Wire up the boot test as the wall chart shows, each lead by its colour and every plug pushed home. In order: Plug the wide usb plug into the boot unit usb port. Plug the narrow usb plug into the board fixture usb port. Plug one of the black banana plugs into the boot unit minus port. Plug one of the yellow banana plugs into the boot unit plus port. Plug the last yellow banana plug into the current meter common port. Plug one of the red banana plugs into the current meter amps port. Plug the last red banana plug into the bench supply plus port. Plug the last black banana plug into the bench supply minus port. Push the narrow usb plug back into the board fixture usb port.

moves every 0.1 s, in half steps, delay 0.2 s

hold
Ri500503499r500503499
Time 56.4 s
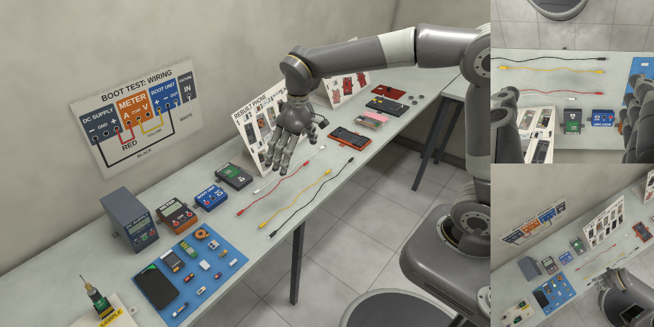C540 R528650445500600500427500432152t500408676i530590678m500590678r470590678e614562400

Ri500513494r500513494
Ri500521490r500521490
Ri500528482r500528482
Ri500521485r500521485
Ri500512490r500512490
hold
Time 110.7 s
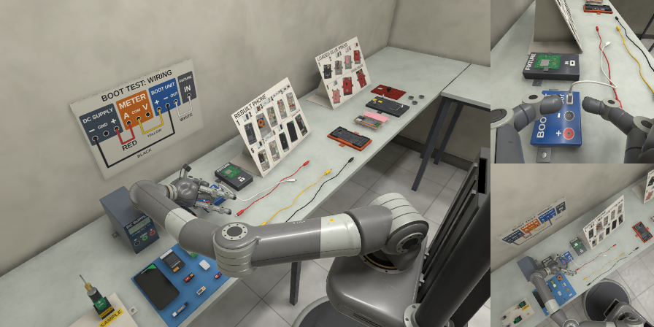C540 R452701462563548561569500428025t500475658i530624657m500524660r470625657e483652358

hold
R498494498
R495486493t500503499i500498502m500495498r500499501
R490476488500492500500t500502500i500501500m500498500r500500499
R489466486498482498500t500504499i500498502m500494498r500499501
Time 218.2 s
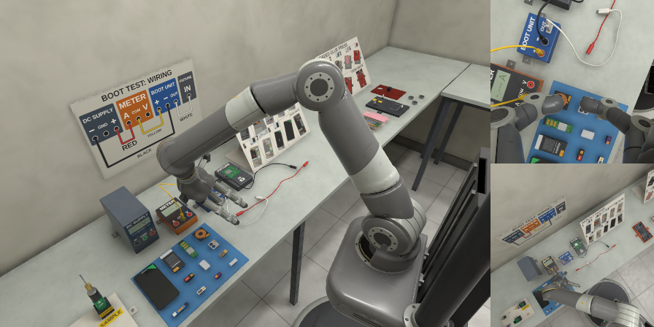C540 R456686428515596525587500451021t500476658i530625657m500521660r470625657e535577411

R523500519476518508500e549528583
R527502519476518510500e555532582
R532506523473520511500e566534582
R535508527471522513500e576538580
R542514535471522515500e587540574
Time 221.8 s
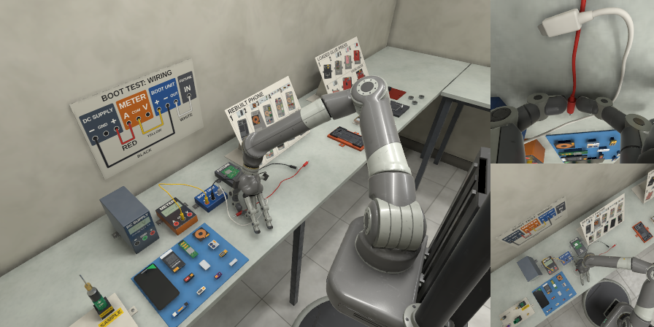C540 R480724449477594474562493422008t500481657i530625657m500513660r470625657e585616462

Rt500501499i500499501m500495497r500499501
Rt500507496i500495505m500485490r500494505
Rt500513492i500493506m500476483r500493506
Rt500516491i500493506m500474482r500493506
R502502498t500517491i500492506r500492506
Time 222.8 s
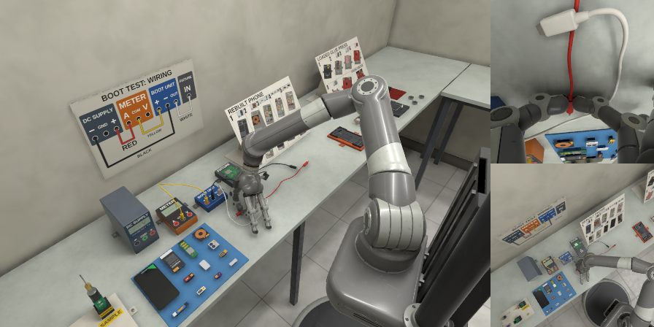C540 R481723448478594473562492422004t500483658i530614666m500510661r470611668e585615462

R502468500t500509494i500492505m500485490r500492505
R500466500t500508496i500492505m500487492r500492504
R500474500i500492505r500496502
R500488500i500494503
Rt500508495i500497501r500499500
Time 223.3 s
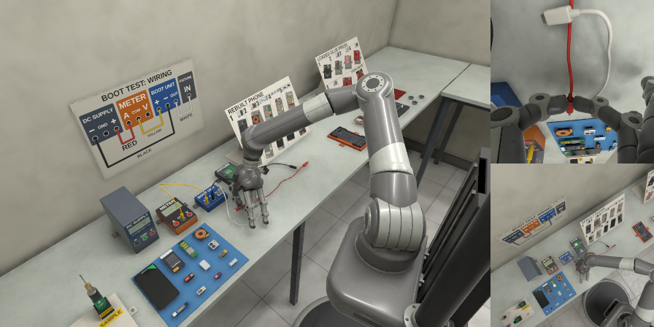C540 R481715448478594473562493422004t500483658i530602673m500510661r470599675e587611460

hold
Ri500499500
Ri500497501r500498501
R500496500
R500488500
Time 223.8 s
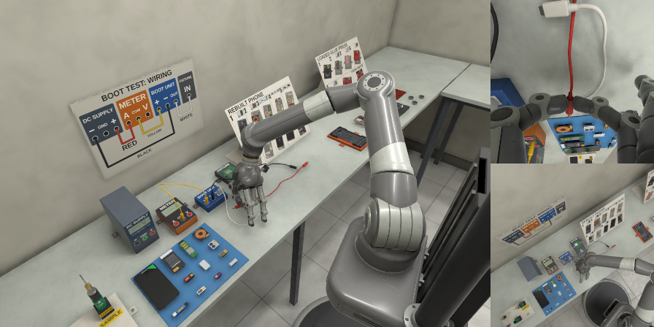C540 R481714448478594473562492422004t500483658i530597675m500510661r470597676e587611460

R500470502502502498500
R503448505507502497500
R510430512513502494500e505442464
R517414526522504490500e504424448
R525410539529504487500t500510493m500485490e500416437
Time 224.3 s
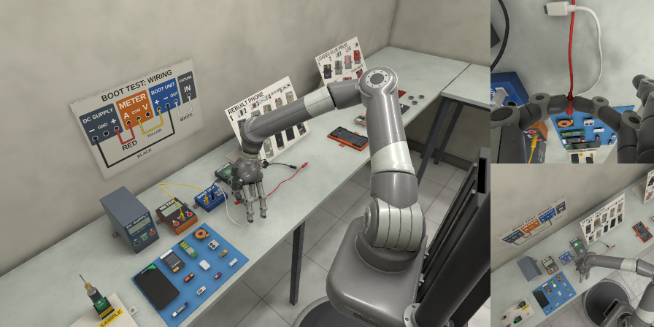C540 R481705449479595477561495421004t500483658i530595676m500510661r470595676e588602454

R531412549532504484500t500512492m500482488e495418432
R534418554530506481500t500514491m500480486
R536424554530504479500t500515490m500477484
R537426552533502478500t500517489m500475482
R537424550531502477500t500518488m500474481
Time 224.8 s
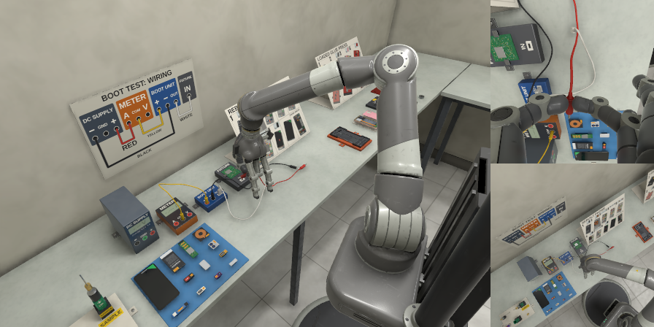C540 R490681462492600505558509419004t500483658i530595676m500510660r470595676e587581436

R538422546529500475500t500520487m500472480e479460443
R537420542529498475500e478466445
R532416533530496473500e477466442
R530412524530496473500e475468442
R523408517530494473500e477470441
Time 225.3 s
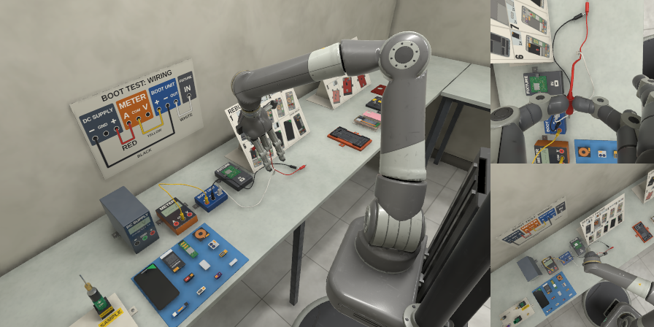C540 R501659475512594533561519423004t500483659i530595676m500510661r470595676e582569419

R517404507528492473500e477474441
R511402498525490474500e477478441
R502402488525488474500e479480441
R492404476525486474500e479482441
R481408464525484474500e479484439
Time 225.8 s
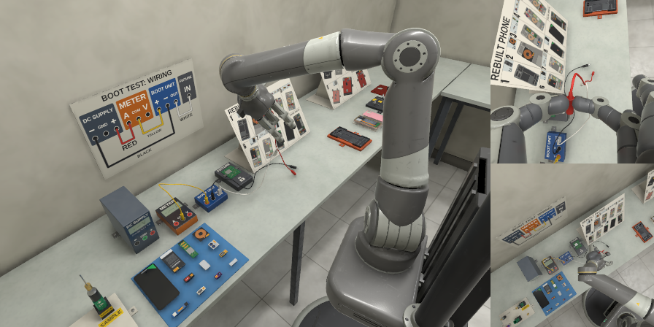C540 R506633478529577557572521434004t500483659i530595676m500510661r470595676e576562402

R470428443525482476500e479488439
R462460423523480478500e480490445
R460500413522478480500e481494460
R462534411522476480500t500518488i500499500m500473482r500499500e484500487
R471562421520476481500t500515490i500496502m500478486r500497501e482506517
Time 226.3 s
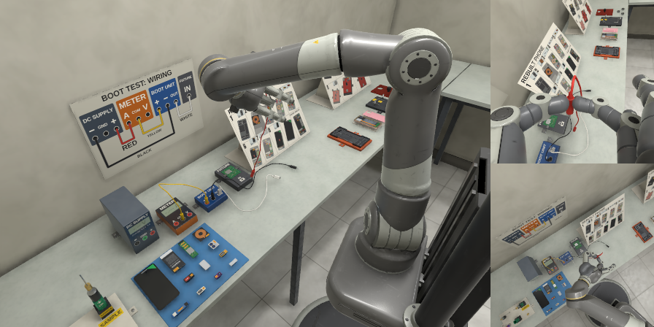C540 R498614463531554578587517453004t500483659i530595676m500510661r470595676e571559387

R479580439517476485500t500511492i500494502m500483490r500496501e477508536
R481588453514476489500i500497501m500485491e467512546
R479588463512476490500t500510493i500501500m500486492r500499500e452520556
R471588470512476490500i500503499r500502499e440528560
R458588477512474490500i500503499e421538560
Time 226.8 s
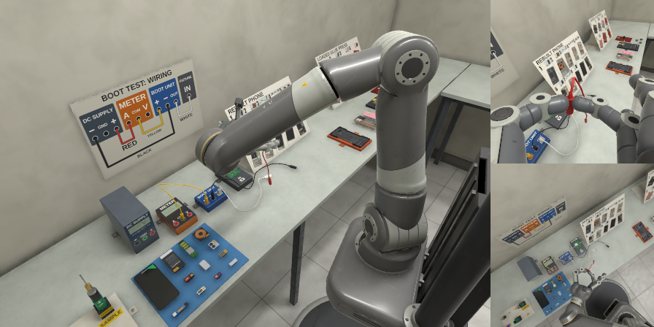C540 R491633445518535592597509478004t500483658i530590678m500510661r470591678e562562396

R443586481512472492500e409546558
R432580483511472494500t500511493m500484491r500502499e407554551
R423572485509472496500t500513492i500501499m500482489e412560544
R417564488509474498500t500514490m500479486e419562539
R414558489507474497500t500516489m500476484e426566535
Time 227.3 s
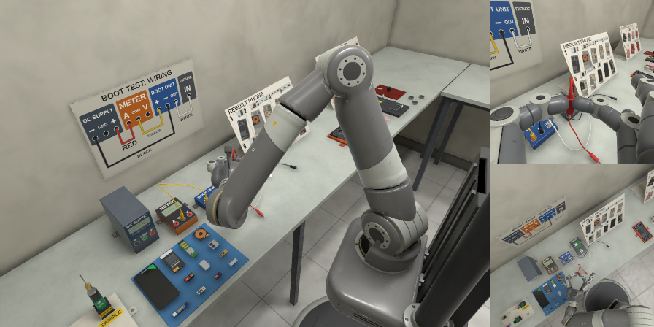C540 R475656439496522597600502504004t500483658i530593677m500510662r470593676e537575411

R410554491505476497500t500518488i500501500m500474482e434566534
R408550490504478499500t500519486m500472479e441568531
R407548488504478501500e446572528
R407546488504482501500e446574524
R411548489502484500500e449576521
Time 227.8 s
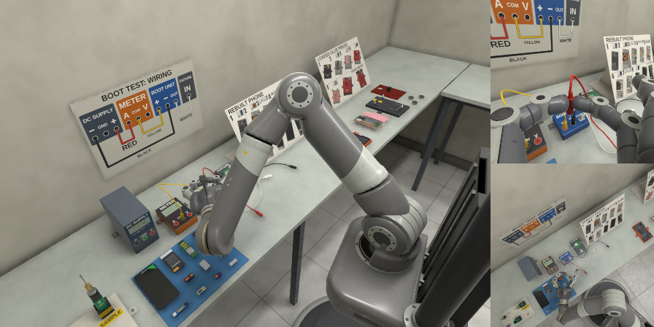C540 R449672436475516596597499525004t500483658i530595676m500510661r470594676e518595418

R414556489502486500500e452580517
R427568490500490500500e453582509
R442574493500494500500e458580504
R464570497500496502500e469566502
R485560503e481550504
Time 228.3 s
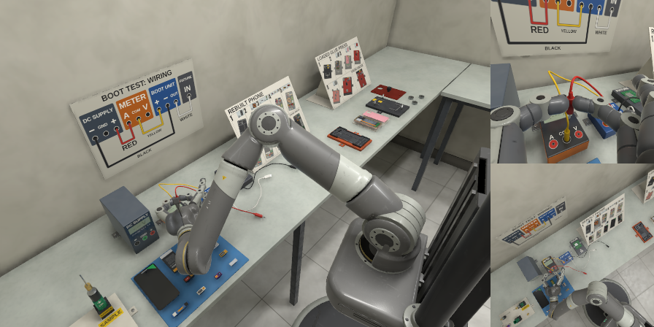C540 R426689431465514593593498536004t500483658i530595676m500510661r470594676e503617420

R497544506
R501532504t500518488i500499500m500474482
R500520502t500514490i500496501m500479486r500497502
R500510502500498500500t500511493i500495502m500484491r500495502
R502504502t500510493i500498501m500486492r500497502
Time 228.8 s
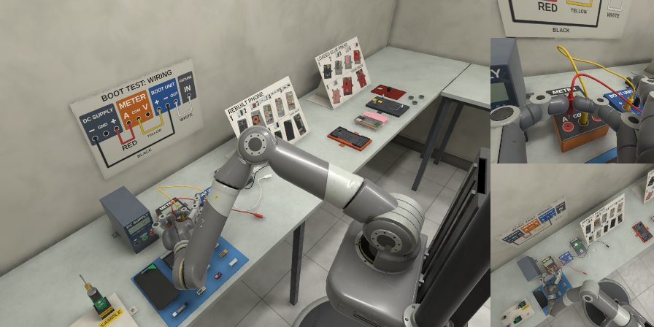C540 R423703431464513592593498537004t500483658i530594676m500510661r470594676e498626419

Ri500501500r500501500
Ri500503499
hold
hold
hold
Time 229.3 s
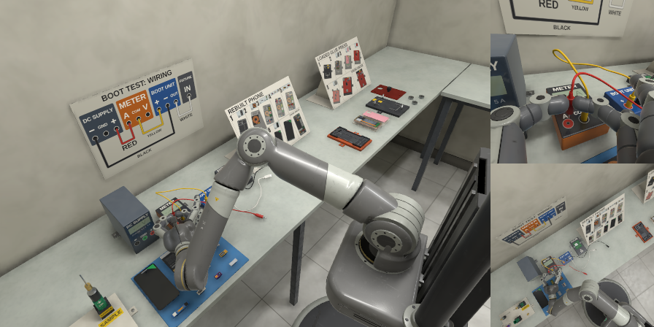C540 R423704431463513592593498537004t500483658i530592677m500510662r470593677e499627419

hold
Ri500501499r500501499
hold
hold
hold
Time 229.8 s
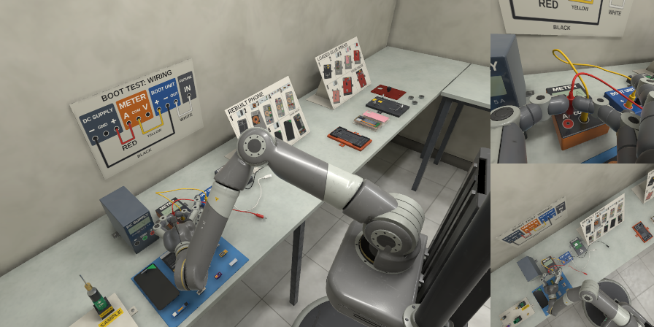C540 R423703431463513592593498537004t500483658i530593677m500510662r470593677e499627419

hold
hold
hold
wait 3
R500506500502500500500
R498512500504500499500
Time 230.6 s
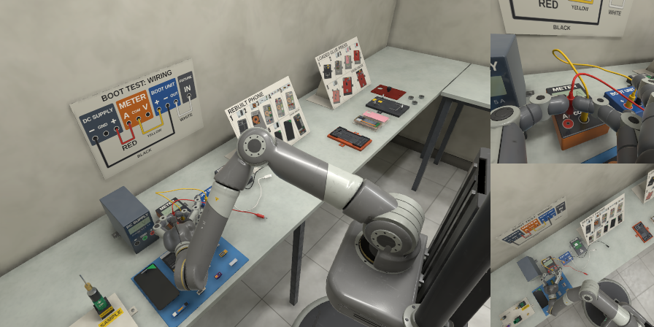C540 R423703431463513592593498537004t500483658i530594676m500510662r470594676e499627419

R498514500504498499500
R500512500
R500510500
R498510500e496514501
R500510500e497512504
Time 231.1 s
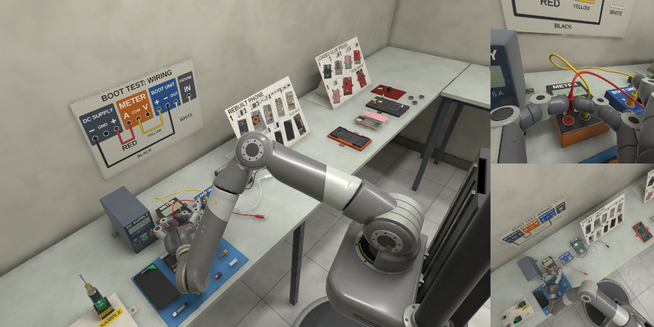C540 R423707431462511592592497538004t500483658i530594676m500510662r470594676e497629418

R502510500e498510502
Rt500512492m500483490r500501500
Rt500514491m500480488
Rt500515490m500478486
Rt500517488m500475483
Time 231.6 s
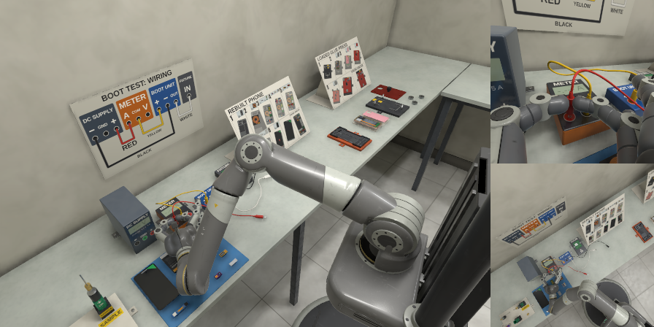C540 R422708431462511592592497538004t500483658i530594676m500510662r470595676e497631419

Rt500519486m500472479
R502508500
R504510501
R502512500
R502512500
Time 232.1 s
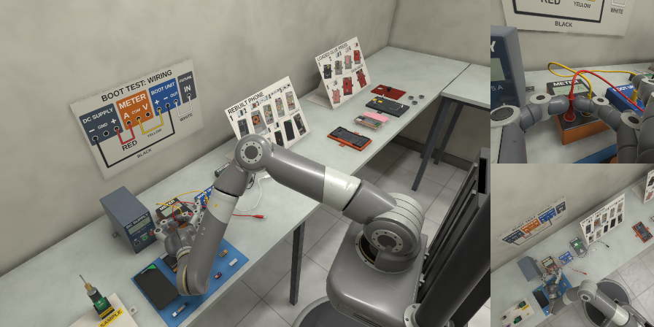C540 R422709431462511592592497538004t500484658i530594676m500510662r470595676e496631419

R500514500
R500518500
R500520500
R502520500
R504520501
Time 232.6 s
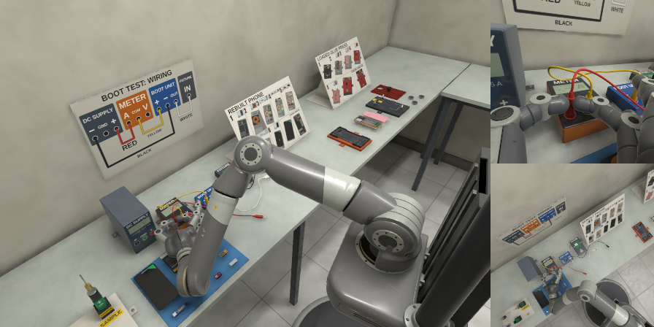C540 R422710431462510592592497538004t500484658i530594676m500511662r470595676e496633418

R502522500t500517489m500470477
R502518500
R502514500
R502506500
R502500500
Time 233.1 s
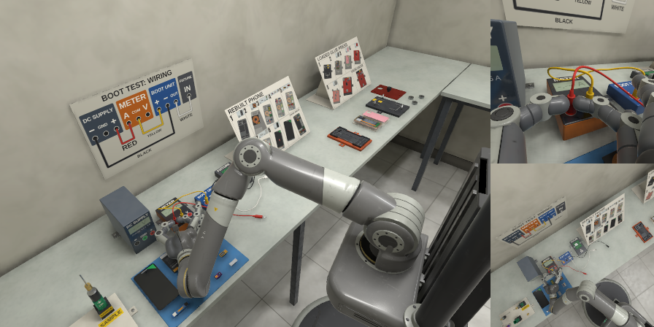C540 R422711431462510592592498538003t500484658i530594676m500511662r470595676e495633418

hold
R502498500
Rt500516490m500473480r500499500
Rt500518488m500471477
R502500500
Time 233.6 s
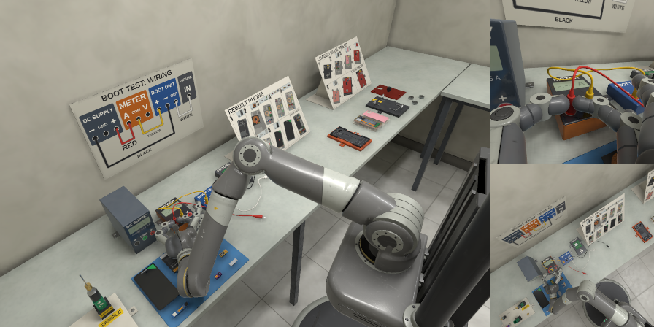C540 R422711431462511592592497538003t500484658i530594676m500511662r470595676e496633418

R502504500
R502506500t500514492m500477484e499510504
R502508500t500505497m500491495
Rt500499500m500501500
Rt500498500m500502500
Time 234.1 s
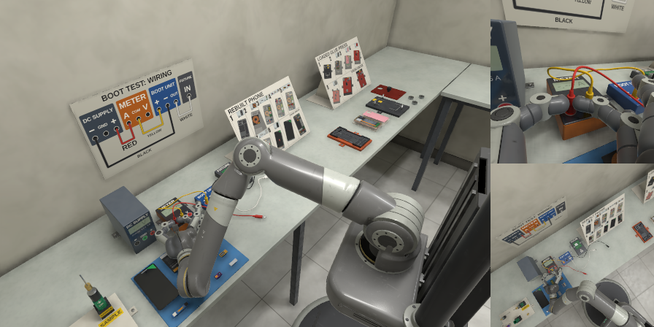C540 R422711431462511592592497538003t500484658i530594676m500511662r470594676e496633418

Rt500496500m500504500
Rt500495500m500505500
Rt500493500i500514493m500510499r500514493
Rt500496500i500517491m500508499r500517491
Ri500521488r500521488
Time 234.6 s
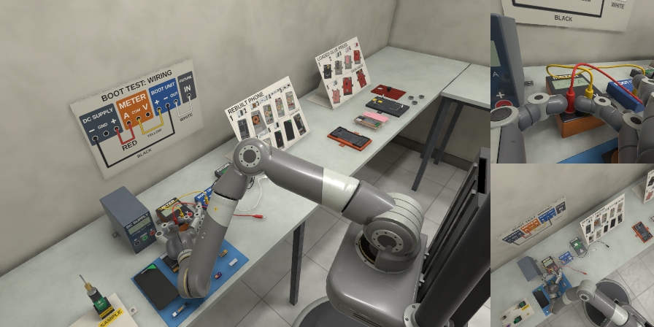C540 R423712431462511592592497538011t500480658i530594676m500514662r470594676e496634418

Ri500515490m500502499r500518488
Ri500512491r500514489
R504496489i500509493
R509492477t500501500i500507495r500504496
R515484466
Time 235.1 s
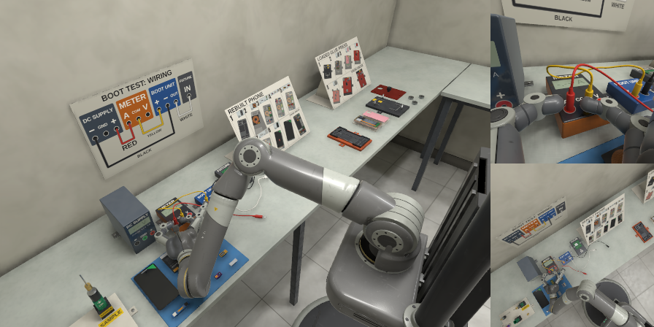C540 R423712431462511592592497538021t500476658i530619661m500521660r470621660e495633418

R518476461r500505496
R516470460r500505496
R512470468i500501499r500505496
R507480483
Ri500502498
